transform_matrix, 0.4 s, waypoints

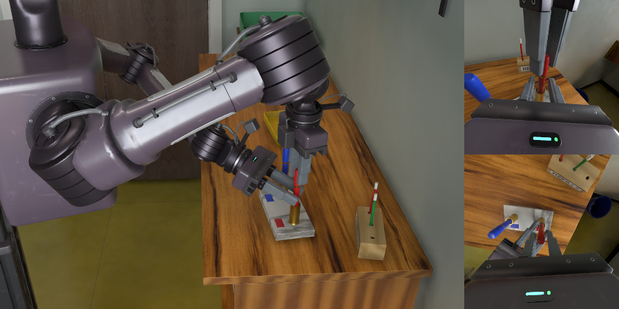R 491 -75 141, 0 0 -100, 5 -100 0, 22. L 488 -73 91, 67 -65 -36, -70 -72 0, 28. Base. Camera 56 -864 740, 30 80 -53, 94 -34 1
right matrix: 0.999 0.054 -0.001 0.491 0.054 -0.999 0.002 -0.075 -0.001 -0.002 -1.000 0.141; gripper: 0.022
left matrix: 0.259 -0.698 0.667 0.488 -0.252 -0.716 -0.651 -0.073 0.933 0.000 -0.361 0.091; gripper: 0.028
base: 0.000 0.000 0.000

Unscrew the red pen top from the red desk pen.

right matrix: 0.999 0.054 -0.001 0.491 0.054 -0.999 0.003 -0.074 0.000 -0.003 -1.000 0.141
left matrix: 0.259 -0.698 0.668 0.492 -0.252 -0.716 -0.651 -0.076 0.933 0.000 -0.361 0.091; gripper: 0.022
